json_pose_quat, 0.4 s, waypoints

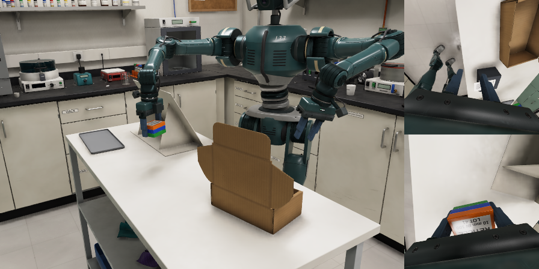R 576 -280 139, -1 0 -100, -100 -1 1, 75. L 498 288 183, 1 -34 -94, 72 -65 24, 40. Base. Camera 1575 575 555, -80 -50 -32, -52 85 -3
{"right": {"position": [0.576, -0.280, 0.139], "rotation": [0.003, 0.712, -0.702, -0.001], "gripper": 0.075}, "left": {"position": [0.498, 0.288, 0.183], "rotation": [0.160, 0.906, 0.387, -0.065], "gripper": 0.040}, "base": [0.000, 0.000, 0.000]}

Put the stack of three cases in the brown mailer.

{"right": {"position": [0.577, -0.280, 0.139], "rotation": [0.003, 0.710, -0.705, -0.002], "gripper": 0.069}, "left": {"position": [0.498, 0.288, 0.182]}, "base": [0.004, 0.008, -0.007]}
